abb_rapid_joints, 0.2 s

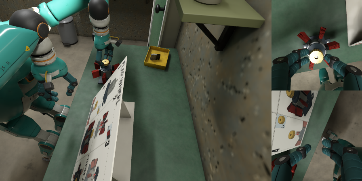R joints 141 74 -72 120 124 -99 -128, 380 -142 170, -1 -1 -100, -87 -48 1, 26, tips 0 -22 145, 12 21 146, -12 21 147. L joints 133 64 -76 108 -68 95 -26, 458 109 117, 0 0 -100, -20 -98 0, 37, tips 0 27 145, 12 -27 146, -12 -26 147. Torso joints 344. Base. Camera 644 -435 591, -4 64 -77, 99 13 6
T_ROB_R: MoveAbsJ [141.2,73.6,-72.4,119.9,123.8,-99.1,-127.7], vmax, fine, tool0;
T_ROB_R: g_MoveTo 25.9;
T_ROB_R: Set_thumb [0.0,-22.2,145.3];
T_ROB_R: Set_index [11.5,20.7,146.2];
T_ROB_R: Set_middle [-11.5,20.9,146.5];
T_ROB_L: MoveAbsJ [133.4,64.0,-75.6,108.3,-67.9,95.4,-26.0], vmax, fine, tool0;
T_ROB_L: g_MoveTo 36.6;
T_ROB_L: Set_thumb [0.0,27.2,145.3];
T_ROB_L: Set_index [11.5,-26.5,146.3];
T_ROB_L: Set_middle [-11.5,-26.5,146.8];
Set_torso [344.3];
Set_base [0.0,0.0,0.0];

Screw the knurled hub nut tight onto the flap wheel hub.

T_ROB_R: g_MoveTo 25.8;
T_ROB_R: Set_thumb [0.0,-22.3,145.3];
T_ROB_R: Set_index [11.5,20.2,146.4];
T_ROB_R: Set_middle [-11.5,21.0,146.5];
T_ROB_L: MoveAbsJ [135.4,64.3,-78.5,108.3,-67.0,93.9,-0.2], vmax, fine, tool0;
T_ROB_L: Set_thumb [0.0,26.8,145.2];
T_ROB_L: Set_index [11.5,-26.6,146.2];
T_ROB_L: Set_middle [-11.5,-26.6,146.7];
